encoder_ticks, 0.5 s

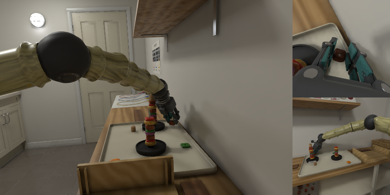R joints 105 9 60 67 -73 -35 -167, 1006 149 54, 45 41 -79, 66 -75 -1, 33. Torso joints 569. Camera 656 -751 343, 22 96 -17, 97 -24 -5
3239,2155,2736,2807,1220,1653,149,33,569

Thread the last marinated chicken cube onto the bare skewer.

3383,2209,2660,2969,1160,1653,384,30,568
